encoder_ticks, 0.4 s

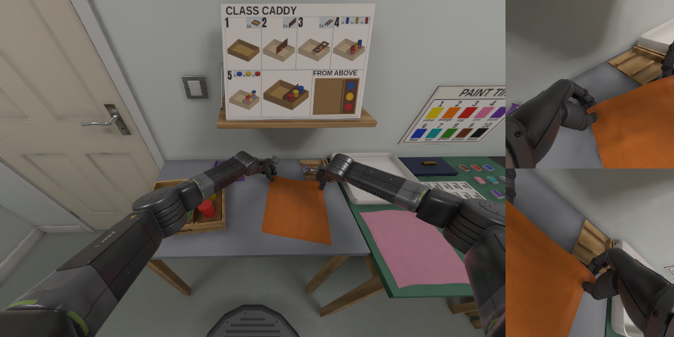R joints 69 45 -84 82 42 -59 57, 588 -297 27, -5 -10 -99, 99 -14 -4, 7, tips 15 35 124, 24 56 125, 7 59 125, -10 41 60, -21 40 54. L joints 66 1 -75 45 59 -35 40, 637 -93 28, -6 -42 -91, -98 21 -3, 7, tips 15 -35 124, 24 -57 126, 7 -58 125, -10 -41 60, -22 -40 55. Torso joints 297. Base. Head 0 42. Camera 96 -2 611, 72 0 -70, 0 -100 0
2828,2560,1095,2982,2521,1372,2691,7,15,35,124,24,56,125,7,59,125,-10,41,60,-21,40,54,2795,2064,1193,2561,2715,1644,2507,7,15,-35,124,24,-57,126,7,-58,125,-10,-41,60,-22,-40,55,297,0,0,2048,2047,2525

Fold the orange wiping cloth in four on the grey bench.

2828,2560,1095,2982,2521,1372,2691,27,15,25,124,23,68,125,6,68,126,-10,40,66,-21,40,59,2795,2065,1193,2561,2715,1644,2507,26,15,-26,124,23,-68,126,7,-67,125,-10,-40,65,-21,-39,59,297,0,0,2048,2048,2525
